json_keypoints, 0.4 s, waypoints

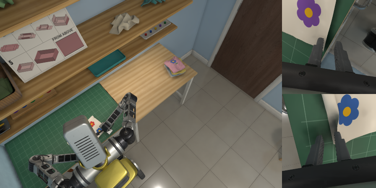R 336 -165 785, 28 5 -96, 94 16 29, 22. L 284 96 784, 33 6 -94, -93 -16 -33, 22. Base. Camera -280 -73 2303, 38 -32 -86, -68 -73 -3
{"right": {"points": [302.4, -170.6, 899.7, 316.5, -167.8, 778.7, 356.3, -161.2, 790.8]}, "left": {"points": [244.7, 89.1, 897.5, 264.4, 92.5, 777.3, 303.8, 99.2, 791.4]}, "base": [0.0, 0.0, 0.000]}

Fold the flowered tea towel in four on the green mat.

{"right": {"points": [308.2, -169.3, 930.7, 301.5, -170.6, 807.7, 355.5, -161.3, 817.3]}, "left": {"points": [257.5, 91.2, 930.6, 252.6, 90.4, 807.7, 304.7, 99.3, 817.3]}, "base": [0.1, 0.0, 0.000]}
